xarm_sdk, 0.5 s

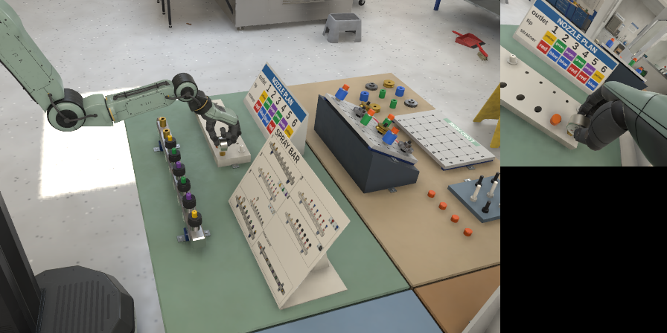R 682 79 89, 0 0 -100, 100 8 0, 18, tips 19 36 148, 30 73 150, 9 73 150, -13 48 75. Base. Camera 455 -1191 977, 20 77 -61, 97 -23 3
arm.set_servo_cartesian([682.1, 79.1, 89.4, -179.9, 0.0, 94.8])
arm.set_gripper_position(131)
arm.move_thumb(19.5, 36.4, 148.4)
arm.move_index(30.2, 73.2, 150.1)
arm.move_middle(8.6, 73.3, 149.7)
arm.move_ring(-13.3, 48.5, 74.7)
base.move(0.0, 0.0, 0.0)

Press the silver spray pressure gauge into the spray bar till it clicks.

arm.set_servo_cartesian([681.8, 79.1, 102.7, -179.9, 0.0, 94.8])
arm.set_gripper_position(22)
arm.move_thumb(23.2, 69.8, 135.6)
arm.move_index(27.8, 56.7, 143.9)
arm.move_middle(7.3, 57.0, 142.4)
arm.move_ring(-13.4, 49.9, 69.1)
base.move(-0.1, 0.0, 0.0)
